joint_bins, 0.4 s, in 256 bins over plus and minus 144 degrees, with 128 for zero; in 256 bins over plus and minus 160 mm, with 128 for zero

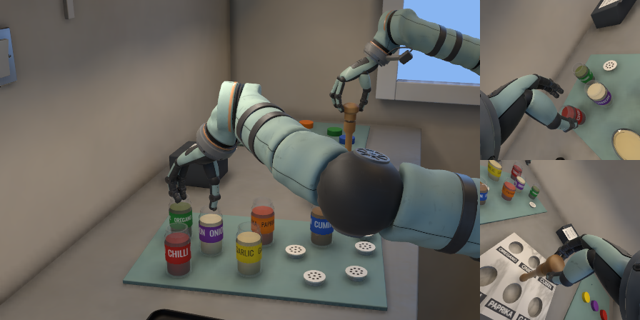R joints 97 74 -56 84 122 -86 27, 624 -256 197, 0 0 -100, 84 55 0, 30, tips 12 18 104, 20 61 105, 6 61 105. L joints 107 63 -79 76 101 -76 62, 697 240 138, 0 0 -100, -100 0 0, 55, tips 12 -5 104, 20 -73 106, 5 -73 105. Torso joints 156. Base. Camera 162 933 530, 51 -79 -35, -84 -54 -1

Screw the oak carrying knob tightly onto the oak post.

139 126 114 135 116 114 184 49 128 125 129 128 130 128 128 130 129 128 128 128 128 128 128 128 174 128 128 128 128 128 128 128 128 128 128 128 128 128
